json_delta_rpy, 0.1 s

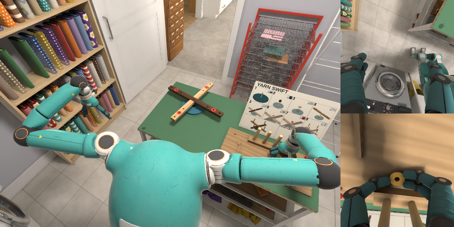R 324 -597 12, 0 3 -100, 7 100 3, 23, tips 0 -22 129, 12 18 131, -12 18 131. L 301 428 210, 0 0 -100, 0 -100 0, 126, tips 0 75 145, 12 -74 147, -12 -74 147. Base. Camera -248 -149 955, 64 17 -75, 21 -98 -5

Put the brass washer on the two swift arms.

{"right": {"position": {"x": -1.5, "y": 9.0, "z": 9.8}, "grip": 0.06, "thumb": {"thumb_x": 0.0, "thumb_y": -3.0, "thumb_z": 2.5}, "index": {"index_x": 0.0, "index_y": 2.9, "index_z": 2.1}, "middle": {"middle_x": 0.0, "middle_y": 2.9, "middle_z": 2.1}}}
